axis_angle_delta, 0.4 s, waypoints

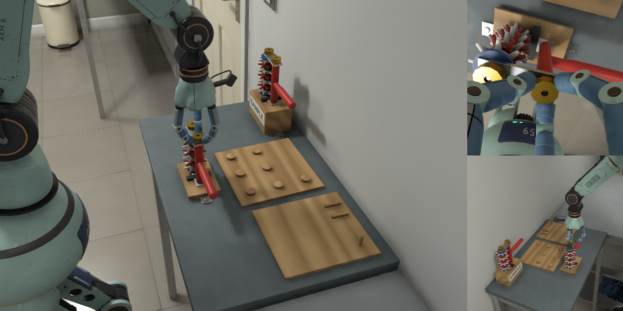R 346 17 155, 1 0 -100, -26 -97 0, 20, tips 0 -18 146, 15 9 146, -16 9 146. Base. Camera 172 -846 771, 23 76 -61, 96 -29 0

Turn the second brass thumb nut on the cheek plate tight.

position: 0.0 0.0 0.1; rotation: 0.01 0.00 -1.00 48.5; gripper: 0.6; thumb: 0.0 0.0 0.0; index: -0.1 -0.1 -0.1; middle: 0.0 -0.1 -0.1
base: 0.0 0.0 0.0
